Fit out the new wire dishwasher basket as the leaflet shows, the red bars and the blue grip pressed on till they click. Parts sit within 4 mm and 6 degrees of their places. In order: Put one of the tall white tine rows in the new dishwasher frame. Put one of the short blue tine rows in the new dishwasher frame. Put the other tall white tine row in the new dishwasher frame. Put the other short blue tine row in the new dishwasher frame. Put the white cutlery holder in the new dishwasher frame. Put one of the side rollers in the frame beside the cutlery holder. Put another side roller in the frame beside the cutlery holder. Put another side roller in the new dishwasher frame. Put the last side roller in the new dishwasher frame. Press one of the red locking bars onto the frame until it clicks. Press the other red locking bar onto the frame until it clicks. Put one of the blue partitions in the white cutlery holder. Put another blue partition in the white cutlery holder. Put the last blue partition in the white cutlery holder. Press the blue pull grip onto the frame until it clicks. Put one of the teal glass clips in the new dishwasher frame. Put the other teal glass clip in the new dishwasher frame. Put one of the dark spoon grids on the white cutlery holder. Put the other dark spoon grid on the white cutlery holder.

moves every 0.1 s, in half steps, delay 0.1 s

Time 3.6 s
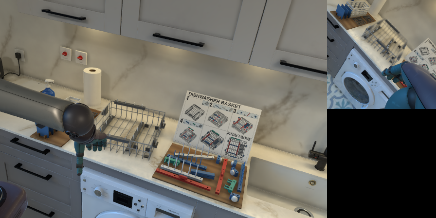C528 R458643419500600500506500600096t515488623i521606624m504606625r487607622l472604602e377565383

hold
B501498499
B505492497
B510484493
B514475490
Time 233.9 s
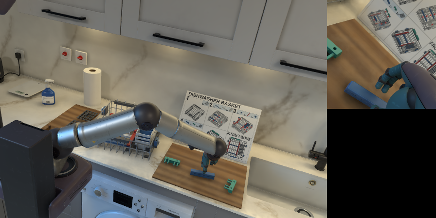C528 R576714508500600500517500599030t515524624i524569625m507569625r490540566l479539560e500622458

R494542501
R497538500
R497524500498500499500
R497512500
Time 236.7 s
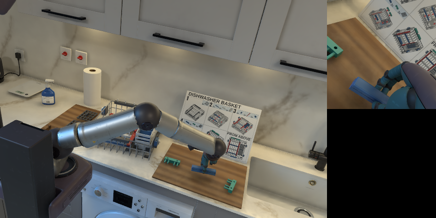C528 R576714509500600500516500599015t515531624i524561625m506561625r490542556l478541551e500622459

R487432501
R472404504
R444394511
R413402520
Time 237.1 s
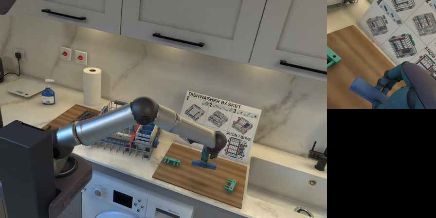C528 R573701510500600500517500599015t515531624i524561625m506561625r490542556l478541551e494613458

R383426528
R361454534
R347474536502500501500
R340484539502502501500
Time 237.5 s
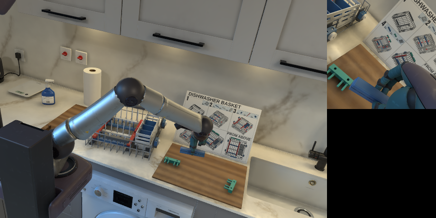C528 R549691516500600500517500599015t515531624i524561625m506561625r490542556l478541551e480597457

R338488537
R337488539
R337490539
R338490537
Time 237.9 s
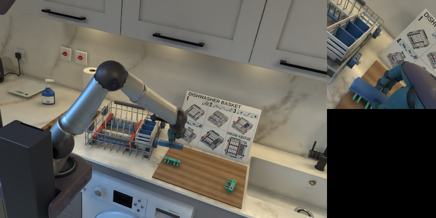C528 R527690522500600500518500598015t515531624i524561625m506561625r490542556l478541551e464586457

R338490537500502500500
R338490537
R338490537
R340490539
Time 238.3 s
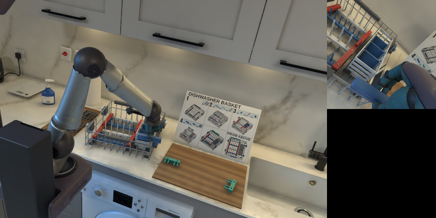C528 R501688528501600500518499598015t515531624i524561625m506561625r490542556l478541551e447579459

R341492537
R344492537
R366504530502502501500
R403522523
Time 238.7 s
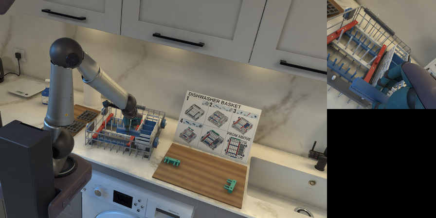C528 R475687534501600500519499598015t515531624i524561625m506561625r490542556l478541551e429575460

R444532511
R475526504
hold
hold
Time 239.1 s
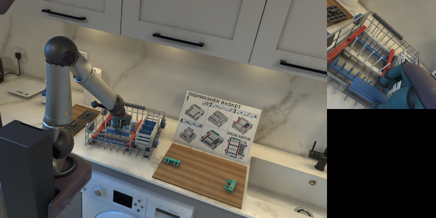C528 R468691536500600501520499598015t515531624i524561625m506561625r490542556l478541551e429575461

hold
hold
Rt503519494r500501499
hold
R503498500
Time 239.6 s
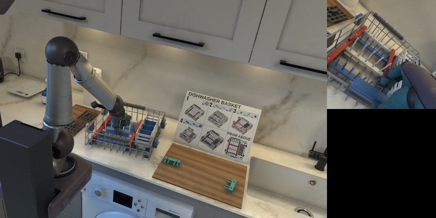C528 R468692536500600501520499598015t516531624i524561625m506561625r490543556l478541551e429575461

hold
hold
R501500498
hold
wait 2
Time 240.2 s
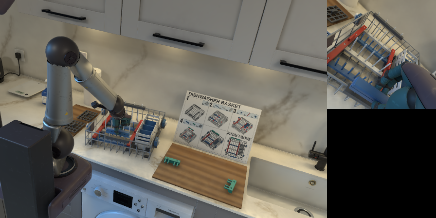C528 R468692536500600501519499598015t516531624i524561625m506561625r490543556l478541551e430575461

R500502500500498500500
R500508500498498499500
R500514500
R500518500
R500516497
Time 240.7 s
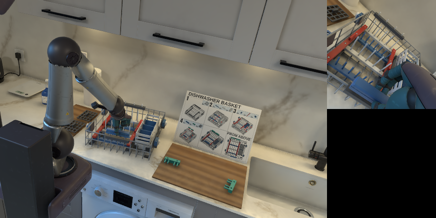C528 R468693536501600500519500598015t516531624i524561625m506561625r490543556l478541551e433576461

hold
hold
hold
hold
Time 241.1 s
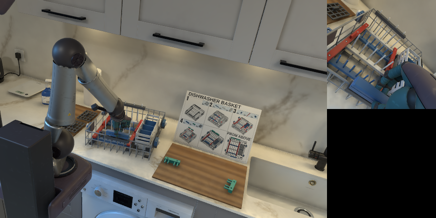C528 R468695536501600500519500598015t516531624i524561625m506561625r490543556l478541551e434576461

R501506498t502528489i498485495m499487494
R501512498t503532487i497484494m499485493
R500520500t503533486i497483493m499484492
R500524500500498500500
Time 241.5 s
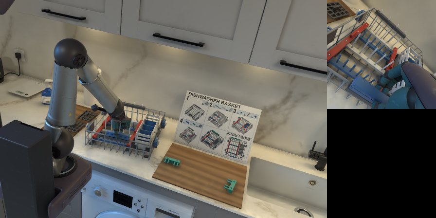C528 R468696536501600500519500598014t515532624i524561625m507561625r490543556l478541551e437576461

R501526498
R500532497e558514493
Re552514494
R500528497
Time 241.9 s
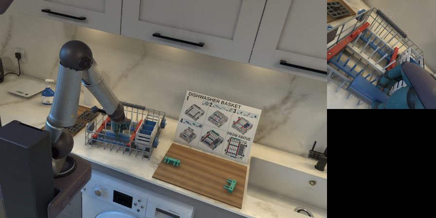C528 R468698536501600501518499598013t515531624i524559624m507559623r490543556l478541551e442577461

R501524496499500502500
hold
R501522496
hold
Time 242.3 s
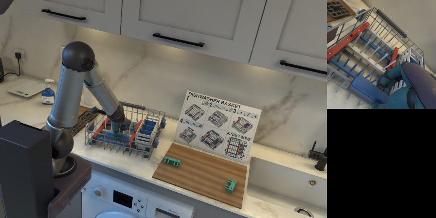C528 R468698537501600502518498598013t515530624i524559624m507559622r490543556l478541551e443577460

hold
R501510496
R501502496
R501496496
R501492496
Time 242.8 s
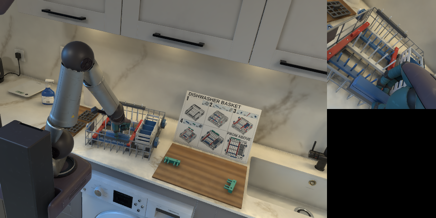C528 R468698536501600501518499598014t515530625i524559625m507559623r490543556l478541551e440577461

hold
hold
hold
hold
Rt502526490i498488496m499489496
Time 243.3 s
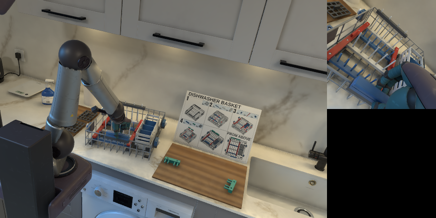C528 R469697536501600501518499598014t515531625i524560625m507560624r490543556l478541551e439577461

Rt501509498i499496499m500496499
Rt500499500i500501500m500501500
Rt500497500i500503500m500503500
Rt500496500i500505500m500505500
Rt500493499i500508499m500509500r500498504l500499502
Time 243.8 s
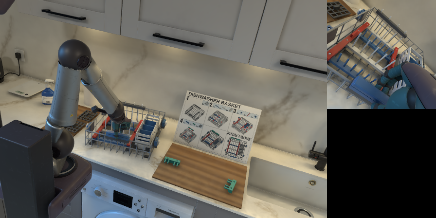C528 R469697536501600501518499598023t516527625i524565625m507564624r490543556l478541551e439577461

Rt500496500i500506500m499507501r500499504l501498505
Rm499503501r500498507l500499504
R500496500
R504474498t500501500r500500503l500500502
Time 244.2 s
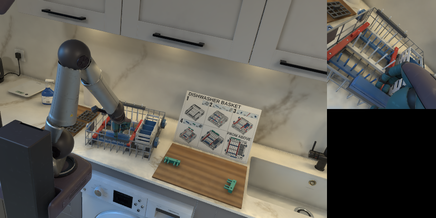C528 R469697536500600501518499598031t515523625i524570625m506569625r490540563l478540556e439577461

R514452498t500503499i499500500r500500503l501499504
R549442494500502500500t499502499i499499500m500499500l501500502
R587446490500504500500t499501500l501500502
R623466484499506502500i500499500r500500501
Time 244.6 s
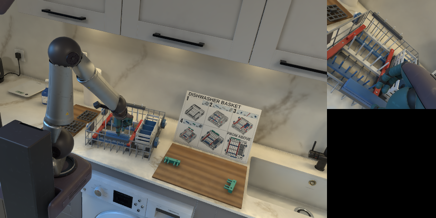C528 R474689536501600501519499598028t515525624i523569625m506568625r490540565l479540558e431575461

R642482483499506502500
R647494482499506502500
R649500483498508499500
R647500482498508499500
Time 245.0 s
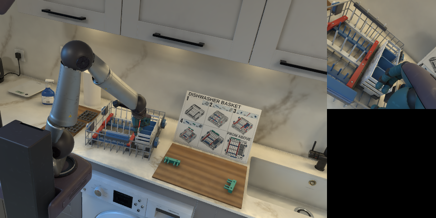C528 R498687533500600500522500597028t515525625i524569625m506568625r490540566l479539559e445578461

R647500482498508499500
R647502482500506500500
R645510482501506498500
R636534484501506498500
